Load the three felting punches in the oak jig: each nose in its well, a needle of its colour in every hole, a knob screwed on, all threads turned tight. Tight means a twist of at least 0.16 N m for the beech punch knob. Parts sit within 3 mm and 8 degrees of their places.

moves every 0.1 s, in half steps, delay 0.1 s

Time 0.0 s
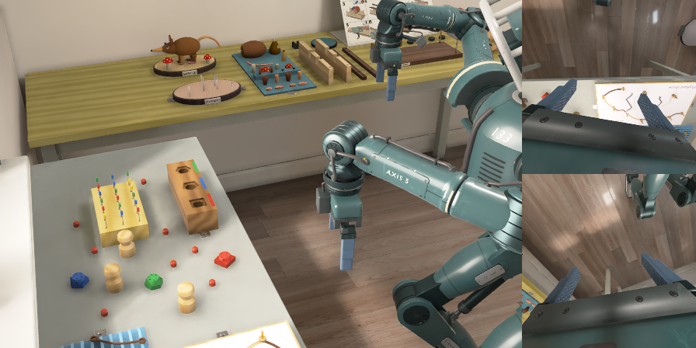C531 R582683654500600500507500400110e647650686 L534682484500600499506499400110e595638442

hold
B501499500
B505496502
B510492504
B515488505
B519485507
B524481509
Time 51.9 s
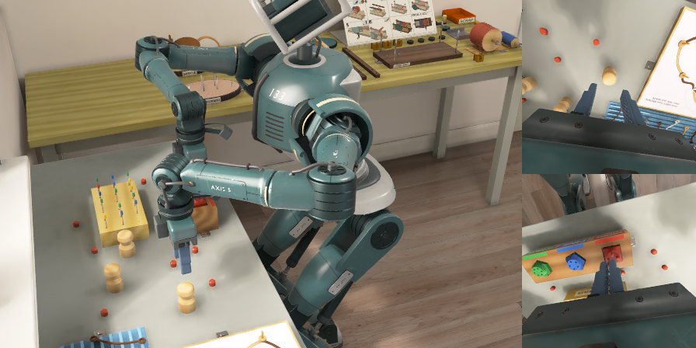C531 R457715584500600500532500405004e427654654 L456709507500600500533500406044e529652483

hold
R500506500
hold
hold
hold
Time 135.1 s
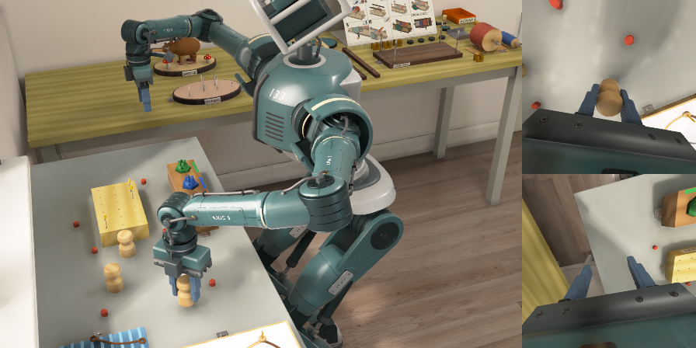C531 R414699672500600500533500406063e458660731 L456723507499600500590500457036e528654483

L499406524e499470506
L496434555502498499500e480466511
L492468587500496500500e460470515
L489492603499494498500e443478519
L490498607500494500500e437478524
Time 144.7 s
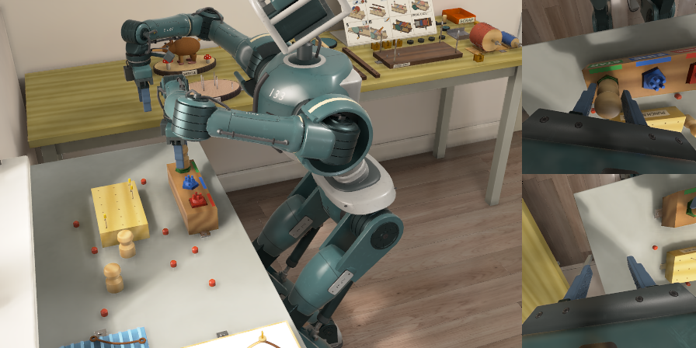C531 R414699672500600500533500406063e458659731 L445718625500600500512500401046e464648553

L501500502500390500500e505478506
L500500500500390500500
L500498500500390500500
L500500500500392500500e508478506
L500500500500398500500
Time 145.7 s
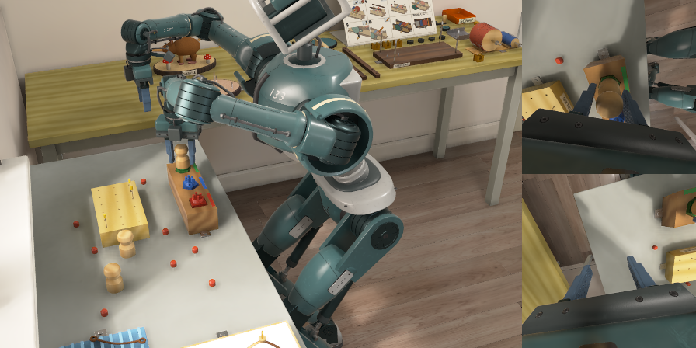C531 R414699672500600500533500406063e458659731 L445718625500600500599500484046e466641555

L500500500500500500460
L500500500500502500463
hold
hold
L500502500500506500500
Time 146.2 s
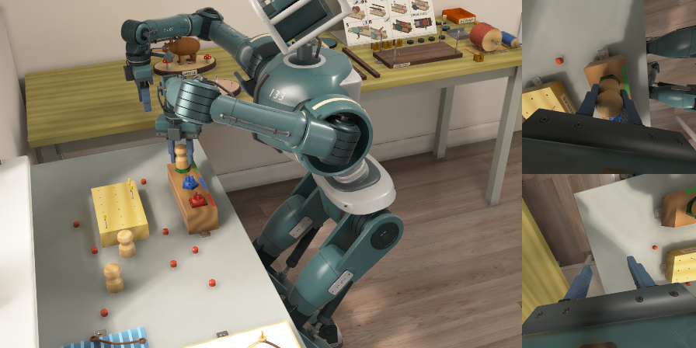C531 R414699672500600500533500406063e458659731 L445718625500600500599500483036e466641555

L500502500500544500500
L500504500500586500500e495516494
L500504500500606500500
L500504500500608500500
L500506500500612500500e494522492
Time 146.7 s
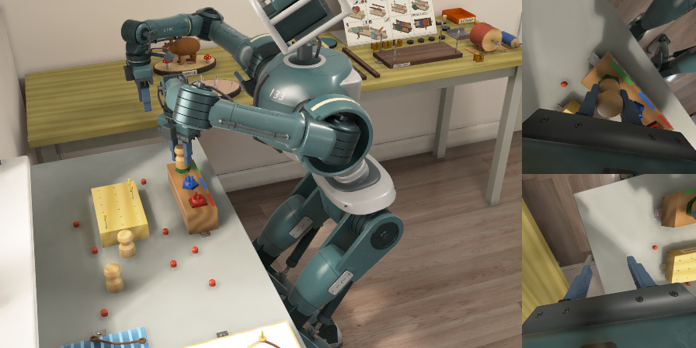C531 R414699672500600500533500406063e458659731 L445718625500600500564500423036e464645554

L502506499500612500500
L502506499500610500500
L502506499499610498500e496518495
L502506499499610498500
L502506499499612498500
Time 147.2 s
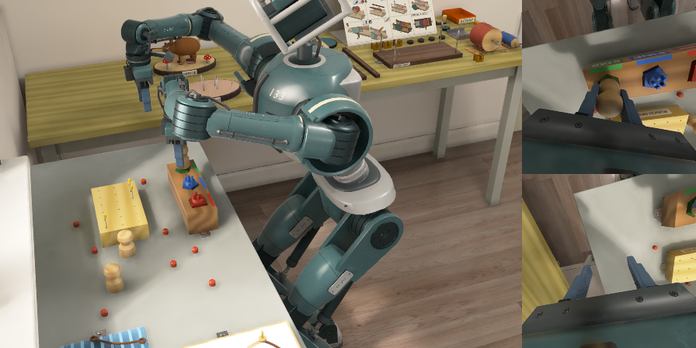C531 R414699672500600500533500406063e458659731 L444718625499600500470500404036e463650552

L502506496499612498500
L502506496499612498500e497514497
L502506496499610498500
L501506494497610500500
L501506494497612500500e497516497
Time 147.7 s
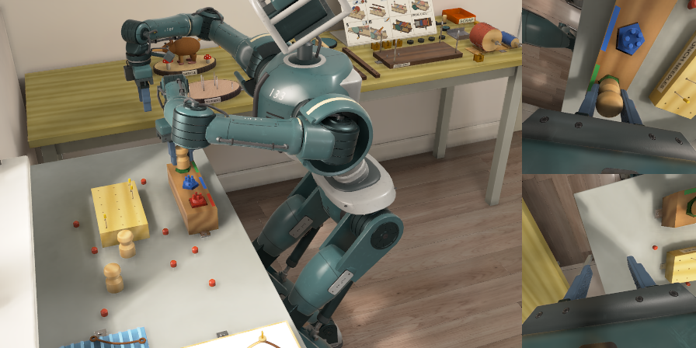C531 R414699672500600500533500405063e458659731 L445718625500600501404500474036e463654552

L501506494497612500500
L499506496497610500500e499512498
L498506494497610500500
L498506494498610501500e499510498
L498506494500610500500
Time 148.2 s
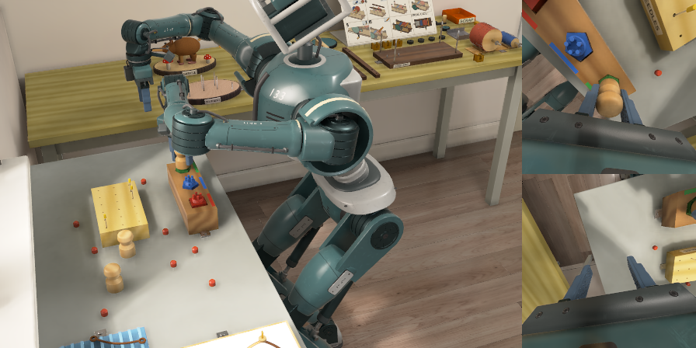C531 R414699672500600500533500406063e458659731 L445718625500600501426500568036e462657551

L498506494498612501500e499510498
L496506495498610501500
L496506495498610501500e500506497
L496506495498610501500
L497508497498610501500
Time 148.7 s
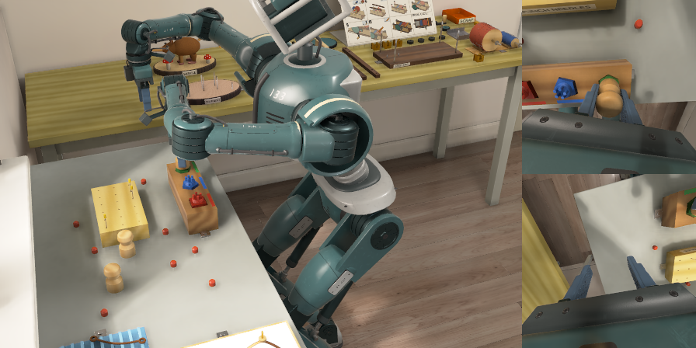C531 R414699672500600500533500406063e458659731 L445718625500600501517499599036e462660551

L496508498498612501500e498506504
L496508498500610500500e500502497
L496508498500604500510
L497506500500566500500
L500504500500526500500
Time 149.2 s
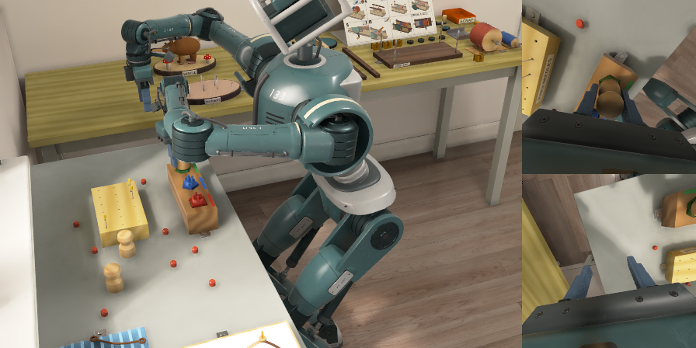C531 R414699672500600500533500405063e458659731 L445719625501600500587499549046e462661551

hold
hold
hold
L500500500500456500500
L500500500498410501500
L500500500498390501500e502490499
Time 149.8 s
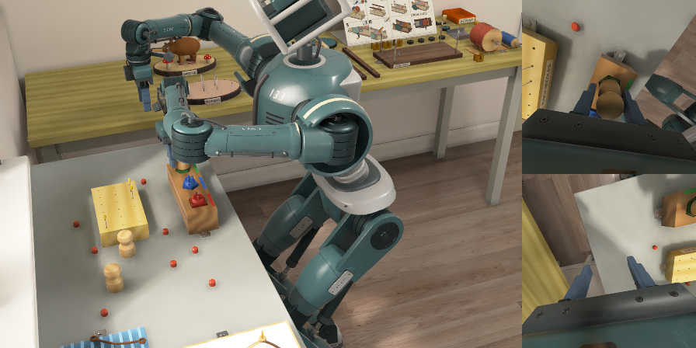C531 R414699672500600500533500406063e458659731 L445719625500600500576500565046e462661551

L500500500500388500500
L500500500500390500500
L500500500500390500500e502488499
L500500500500392500500
L500500500500390500500
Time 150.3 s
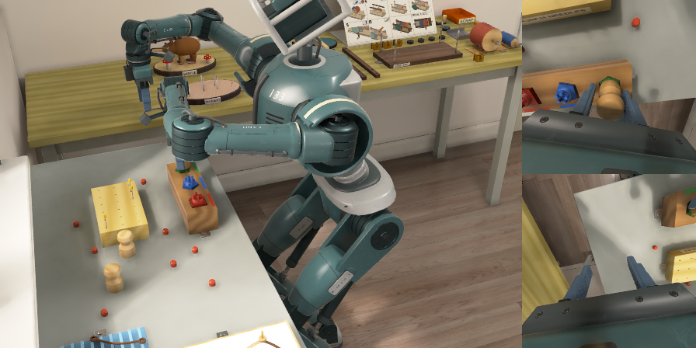C531 R414699672500600500533500406063e458659731 L445719625500600500477500597046e462658551

L500502500500388500500
L500500500500390500500e501486502
L500500500500390500500
L500500500500388500500
L500500500500390500500
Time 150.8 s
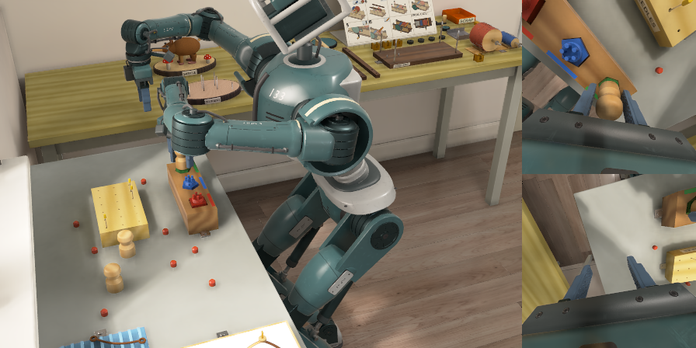C531 R414699672500600500533500406063e458659731 L445719625500600500405500532046e462656551

L500500500500390500500e501488504
L500500500500390500500
L500500500500388500500
L500500500500388500500e503486503
L500500500500390500500
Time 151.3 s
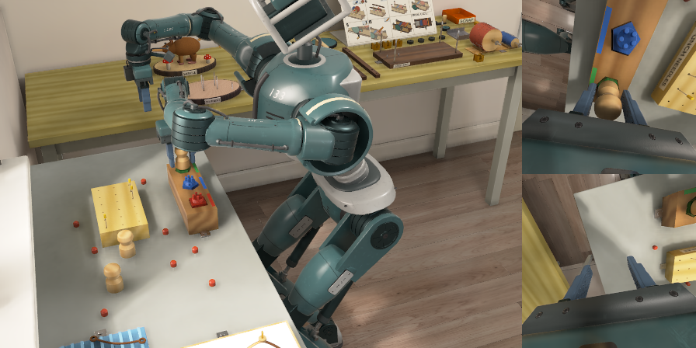C531 R414699672500600500533500406063e458659731 L445719625500600500422500437046e463653552

L500498500500392500500e502484506
L500500500500390500500
L500500500500390500500e504482505
L500500500502390499500
L500500500500390500500
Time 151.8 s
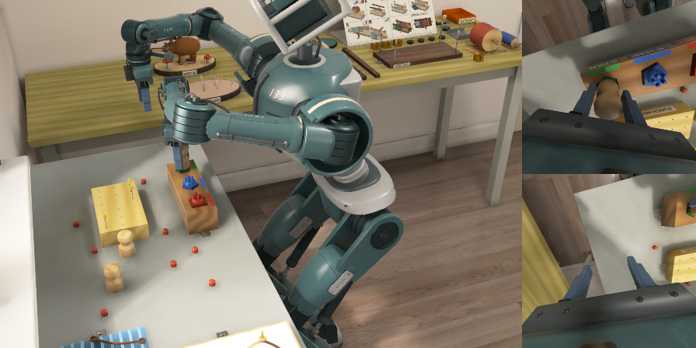C531 R414699672500600500533500406063e458659731 L445719625500600500501500400046e463649553

L500500500500390500500e505478506
L500500500500390500500
L500498500500390500500
L500500500500390500500
L500500500500396500500e506478508
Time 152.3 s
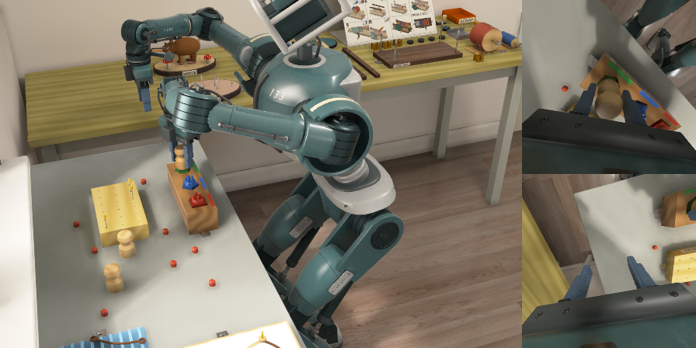C531 R414699672500600500533500406063e458659731 L445719625500600500585500447046e465644554

L498500501500434500500
hold
L500500500
L500500500501500502460
L500500500501500502460
